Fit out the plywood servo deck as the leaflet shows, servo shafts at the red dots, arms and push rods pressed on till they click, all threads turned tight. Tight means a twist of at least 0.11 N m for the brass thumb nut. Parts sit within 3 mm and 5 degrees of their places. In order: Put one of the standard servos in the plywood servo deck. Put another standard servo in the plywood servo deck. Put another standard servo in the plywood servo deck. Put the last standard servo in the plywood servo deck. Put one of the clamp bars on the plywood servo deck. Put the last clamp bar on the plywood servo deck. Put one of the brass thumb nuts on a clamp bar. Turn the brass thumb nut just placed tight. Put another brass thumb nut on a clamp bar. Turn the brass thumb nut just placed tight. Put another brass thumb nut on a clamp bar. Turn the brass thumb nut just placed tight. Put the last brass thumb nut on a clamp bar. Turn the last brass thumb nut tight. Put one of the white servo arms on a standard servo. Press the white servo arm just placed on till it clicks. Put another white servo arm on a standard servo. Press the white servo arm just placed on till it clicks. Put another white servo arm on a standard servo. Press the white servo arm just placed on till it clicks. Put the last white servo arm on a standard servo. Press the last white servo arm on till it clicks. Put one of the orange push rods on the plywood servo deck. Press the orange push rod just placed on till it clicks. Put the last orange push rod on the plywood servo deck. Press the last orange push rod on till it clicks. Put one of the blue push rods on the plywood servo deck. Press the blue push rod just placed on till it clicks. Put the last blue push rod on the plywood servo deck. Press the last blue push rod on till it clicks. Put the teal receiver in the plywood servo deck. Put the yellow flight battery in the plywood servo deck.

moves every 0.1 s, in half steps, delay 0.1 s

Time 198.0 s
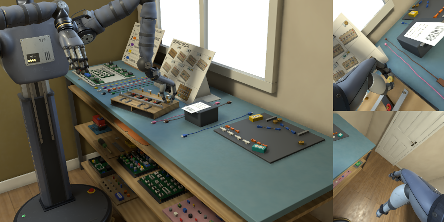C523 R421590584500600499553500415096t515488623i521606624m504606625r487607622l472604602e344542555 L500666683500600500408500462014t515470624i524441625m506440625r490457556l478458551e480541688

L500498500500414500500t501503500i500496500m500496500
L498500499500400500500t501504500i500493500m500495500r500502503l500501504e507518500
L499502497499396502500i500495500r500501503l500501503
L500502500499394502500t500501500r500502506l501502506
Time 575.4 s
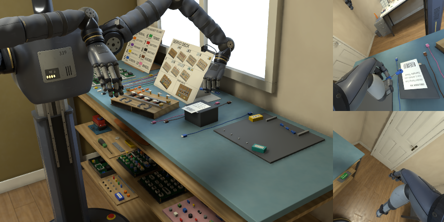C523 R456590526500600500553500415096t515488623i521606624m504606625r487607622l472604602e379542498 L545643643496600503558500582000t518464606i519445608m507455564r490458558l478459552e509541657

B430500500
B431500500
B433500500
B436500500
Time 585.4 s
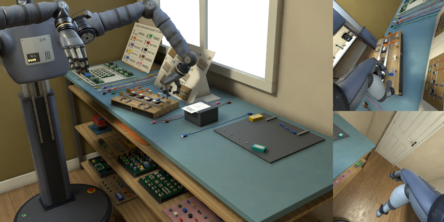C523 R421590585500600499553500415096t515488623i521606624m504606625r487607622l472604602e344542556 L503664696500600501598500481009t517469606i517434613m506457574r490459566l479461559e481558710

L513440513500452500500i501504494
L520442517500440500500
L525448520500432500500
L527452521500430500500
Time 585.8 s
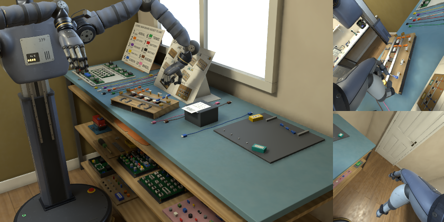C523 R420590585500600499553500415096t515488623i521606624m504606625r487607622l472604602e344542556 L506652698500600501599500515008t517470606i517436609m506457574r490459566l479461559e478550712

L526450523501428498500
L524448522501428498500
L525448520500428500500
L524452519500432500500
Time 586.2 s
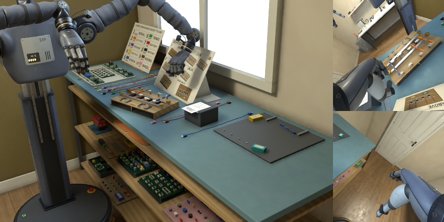C523 R421590585500600499553500415096t515488623i521606624m504606625r487607622l472604602e344542556 L511641703500600501578499563008t518470606i517436608m506457574r490459566l479461559e474543715

L522458518500440500500
L517468515501454498500
L511478509501468498500
L505488503500482500500e494488494
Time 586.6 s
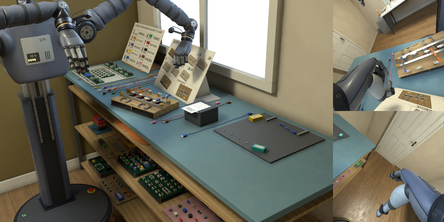C523 R421590585500600499553500415096t515488623i521606624m504606625r487607622l472604602e344542556 L516633706499600501546499589008t518470606i517436608m506457574r490459566l479461559e469537717

L502496501
hold
L500500500500500500500
hold
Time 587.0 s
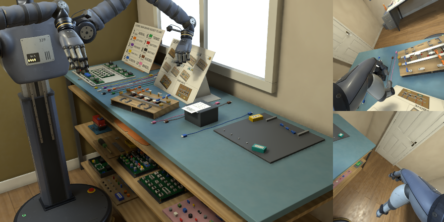C523 R421590585500600499553500415096t515488623i521606624m504606625r487607622l472604602e344542556 L517630707499600501535499594008t518470606i517436608m506457574r490459566l479461559e469535717

B502500500
B507500500
B514500500
B522500500
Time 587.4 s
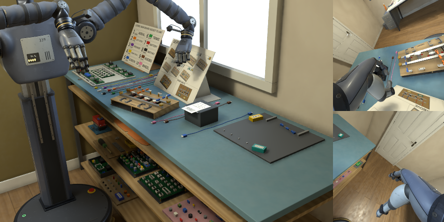C523 R421589585500600499553499415096t515488623i521606624m504606625r487607622l472604602e344542555 L517630707499600501535499594008t518470606i517436608m506457574r490459566l479461559e469535716

B530500500
B537500501
B544500501
B550500501
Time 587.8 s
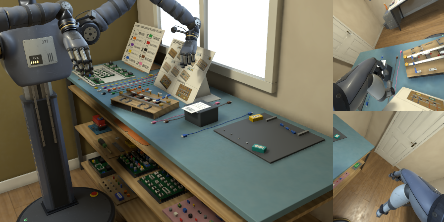C523 R427590574500600499553499415096t515488623i521606624m504606625r487607622l472604602e351542545 L524630696499600501535499594008t518470606i517436608m506457574r490459566l479461559e476535706

B555500500
B560500500
B565500501
B568500501
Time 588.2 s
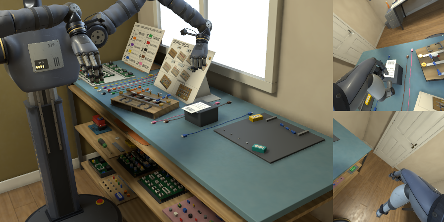C523 R440590555500600499553499415096t515488623i521606624m504606625r487607622l472604602e363542525 L536630677499600501535499594008t518470606i517436608m506457574r490459566l479461559e488535686

B570500501
B572500501
B573500501
L500500500 B572500501
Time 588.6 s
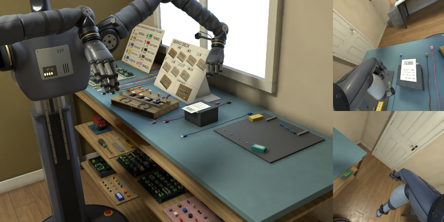C523 R456590529500600499553500415096t515488623i521606624m504606625r487607622l472604602e380542499 L552630652499600501535499594008t518470606i517436608m506457574r490459566l479461559e504535661

B571500501
B570500501
B568500500
B564500500
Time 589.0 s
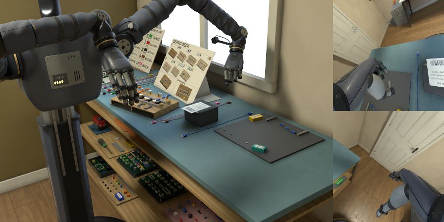C523 R473590503500600499554500416096t515488623i521606624m504606625r487607622l472604602e396542473 L568630626499600501534499594008t518470606i517436608m506457574r490459566l479461559e520535635

B560500500
B555500501
B549500501
B543500501
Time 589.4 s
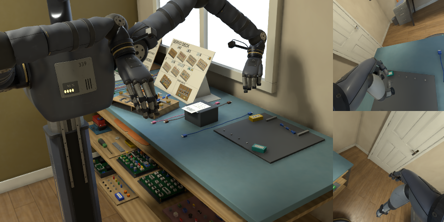C523 R487590481500600500554500416096t515488623i521606624m504606625r487607622l472604602e410542451 L582631604499600501534499594008t518470606i517436608m506457574r490459566l479461559e534535613

B537500500
B530500500
B522500500
B514500500
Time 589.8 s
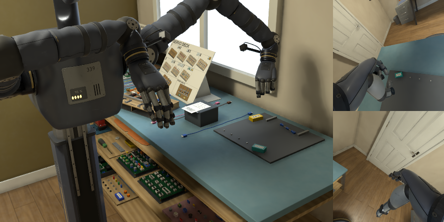C523 R496590467500600500554500416096t515488623i521606624m504606625r487607622l472604602e419542438 L591631590499600501534499594008t518470606i517436608m506457574r490459566l479461559e543535600

B507500500
hold
hold
hold
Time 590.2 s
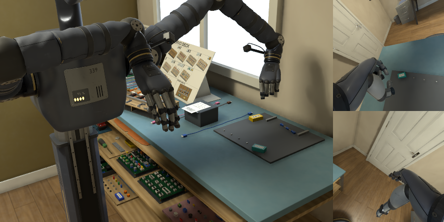C523 R498590464500600500554500416096t515488623i521606624m504606625r487607622l472604602e421542434 L593630587499600501534499594008t518470606i517436608m506457574r490459566l479461559e545535596

hold
hold
hold
hold
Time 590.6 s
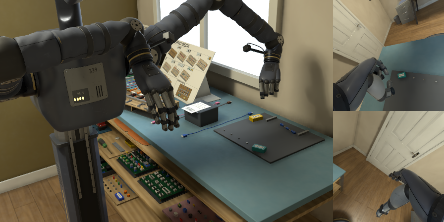C523 R498590464500600499554500416096t515488623i521606624m504606625r487607622l472604602e421542434 L593630587499600501534499594008t518470606i517436608m506457574r490459566l479461559e545535596

L504502505500492500500t500499500i500501499
L510508511500484500500i500503499
L517516518498470499500i500501499
L524522522499456497500t500499499i500503499
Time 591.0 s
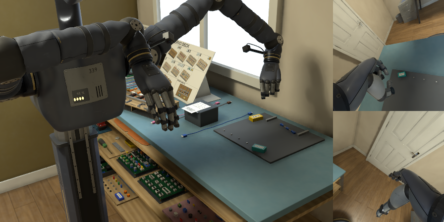C523 R498590464500600499554500416096t515488623i521606624m504606625r487607622l472604602e421542434 L594631588499600501529499596007t517469606i518437608m506457574r490459566l479461559e545536597

L531528526501442498500t500501500i500500501
L535532528501434498500t500501500i500500501
L538534530499430497500t500501501i500499500
L537536532501428498500
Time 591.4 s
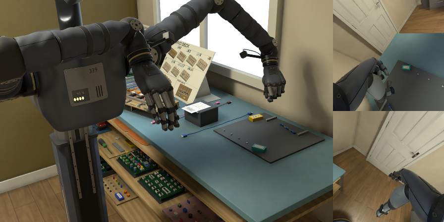C523 R498590464500600499554500416096t515488623i521606624m504606625r487607622l472604602e421542434 L600637593499600501489499599006t517469606i518437608m506457574r490459566l479461559e545539600

L537536532501428498500
L538536530501428498500
L538534530501428498500
L536534529501428498500
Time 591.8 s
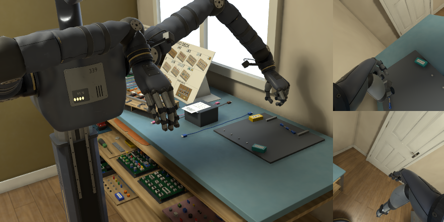C523 R498590464500600499554500416096t515488623i521606624m504606625r487607622l472604602e421542434 L609645600499600500440499580007t517469607i518437608m506457574r490459566l479461559e545541602

L538536530501428498500
L538536530501428498500
L539536528501428498500
L539534528501428498500
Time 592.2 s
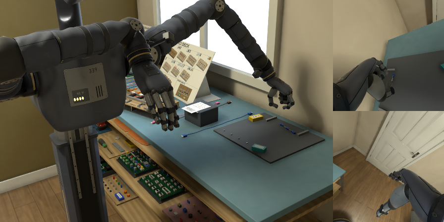C523 R498590464500600499554500416096t515488623i521606624m504606625r487607622l472604602e421542434 L617653607499600500408499539007t517469607i518437608m506457574r490459566l479461559e546545604

L537536527501430498500
L535538528501434498500
L530544523500446500500
L525548517500458500500
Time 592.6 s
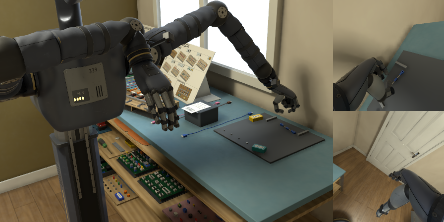C523 R498590464500600499554500416096t515488623i521606624m504606625r487607622l472604602e421542434 L624661613500600500401500488007t517469607i518437608m506457574r490459566l479461559e549552604

L515550509503474499500
L510546503501488498500
L505534503
L502522501
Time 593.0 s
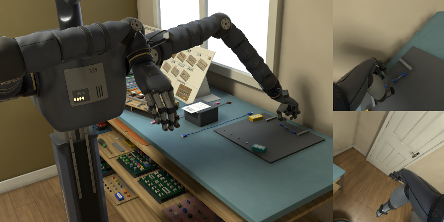C523 R498590464500600499554500416096t515488623i521606624m504606625r487607622l472604602e421542434 L627671615500600500405500467007t517469607i518437608m506457574r490459566l479461559e551563604

L501510498
hold
hold
hold
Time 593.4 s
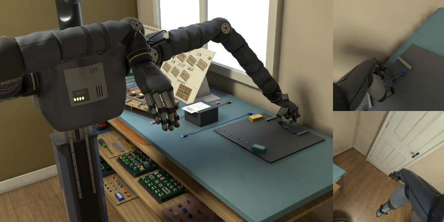C523 R498590464500600499554500416096t515488623i521606624m504606625r487607622l472604602e421542434 L628674615500600500406500467007t517469607i518437608m506457574r490459566l479461559e551567604

hold
L500506500
L502512501500498500500
L500520500
L500524500
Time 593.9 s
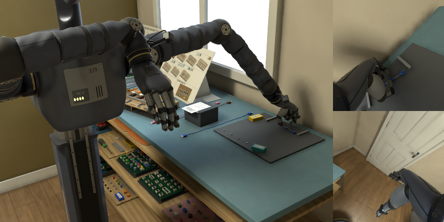C523 R498590464500600499554500416096t515488623i521606624m504606625r487607622l472604602e421542434 L628676615500600500406500466007t517469607i518437608m506457574r490459566l479461559e551568604

L500524500
L502518501
L500512500
L500506500
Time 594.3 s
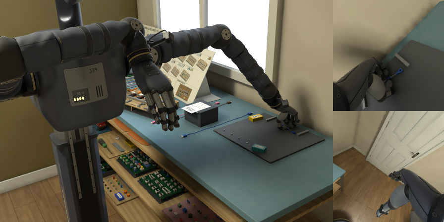C523 R498590464500600499554500416096t515488623i521606624m504606625r487607622l472604602e421542434 L628681615500600500406500466007t517469607i518437608m506457574r490459566l479461559e552573604

hold
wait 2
Lt500495500i500504501
hold
Li500505500
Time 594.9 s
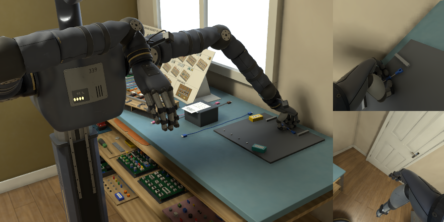C523 R498590464500600499554500416096t515488623i521606624m504606625r487607622l472604602e421542434 L628681615500600500406500466006t517468606i518438607m506457574r490459566l479461559e552573604

Lt500498500i501505500
Li501505500
Lt500502500i500505500
Lt500502499i500500499
